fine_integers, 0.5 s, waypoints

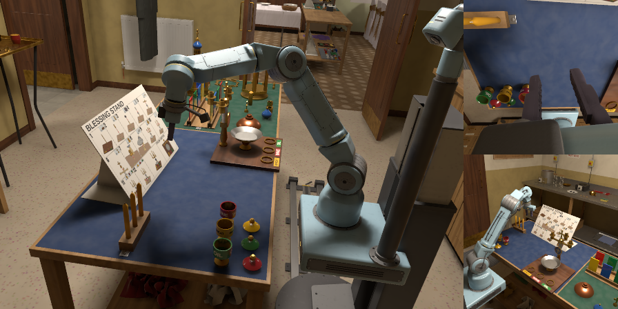R 618 117 249, 15 0 -99, 19 -98 3, 35. Base. Camera 331 1065 731, 9 -87 -48, -99 -14 6
61842,11723,24857,31024,3079,2338,3453,0,0,0

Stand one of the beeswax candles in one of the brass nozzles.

66710,24509,18110,31243,-72,3302,3453,-2,18,0
